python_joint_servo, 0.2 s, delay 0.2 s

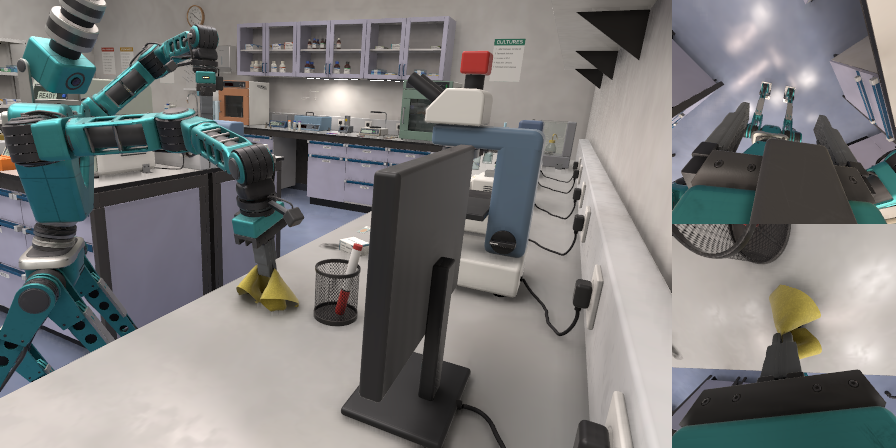R joints 98 9 101 63 89 89 -26, 494 -529 72, 16 16 -97, -69 -69 -22, 2. L joints 132 8 -101 75 -48 97 -114, 410 -11 316, 0 0 -100, 0 -100 0, 94. Torso joints 154. Camera 363 -1320 388, 31 91 -27, 95 -30 5
right.servo_j([1.704, 0.162, 1.762, 1.092, 1.559, 1.546, -0.459])
right.gripper.move(0.002)
left.servo_j([2.312, 0.134, -1.759, 1.303, -0.845, 1.699, -1.994])
left.gripper.move(0.094)
torso.move(0.154)

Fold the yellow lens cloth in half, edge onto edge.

right.servo_j([1.704, 0.332, 1.896, 1.118, 1.678, 1.589, -0.657])
right.gripper.move(0.000)
